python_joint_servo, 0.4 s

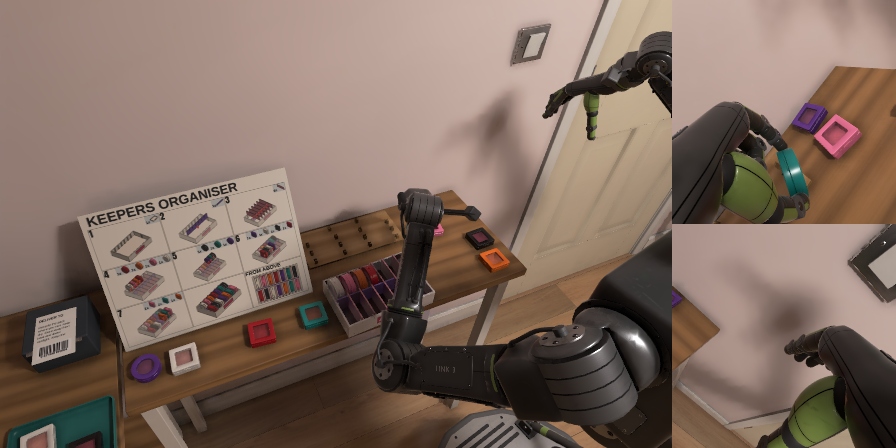R joints 72 65 -33 114 -107 102 -144, 450 -333 1077, 0 0 -100, 100 0 0, 96, tips 15 -12 123, 21 106 124, 4 106 125, -13 107 122, -28 104 102. L joints 40 17 -34 106 35 -76 8, 532 25 882, 18 -14 -97, -77 60 -23, 31, tips 16 -15 124, 15 -77 125, 7 -45 63, -10 -42 56, -22 -42 51. Torso joints 354. Base. Camera -24 613 1621, 61 -39 -69, -54 -84 -1
right.servo_j([1.254, 1.126, -0.572, 1.985, -1.873, 1.787, -2.510])
right.gripper.move(0.096)
right.move_thumb(0.015, -0.012, 0.123)
right.move_index(0.021, 0.106, 0.124)
right.move_middle(0.004, 0.106, 0.125)
right.move_ring(-0.013, 0.107, 0.122)
right.move_little(-0.028, 0.104, 0.102)
left.servo_j([0.699, 0.298, -0.600, 1.851, 0.608, -1.332, 0.147])
left.gripper.move(0.031)
left.move_thumb(0.016, -0.015, 0.124)
left.move_index(0.015, -0.077, 0.125)
left.move_middle(0.007, -0.045, 0.063)
left.move_ring(-0.010, -0.042, 0.056)
left.move_little(-0.022, -0.042, 0.051)
torso.move(0.354)
base.move(0.000, 0.000, 0.000)

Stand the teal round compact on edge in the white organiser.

left.servo_j([0.662, 0.338, -0.456, 1.900, 0.705, -1.475, 0.335])
left.gripper.move(0.016)
left.move_thumb(0.016, -0.027, 0.122)
left.move_index(0.016, -0.066, 0.124)
left.move_little(-0.021, -0.041, 0.051)
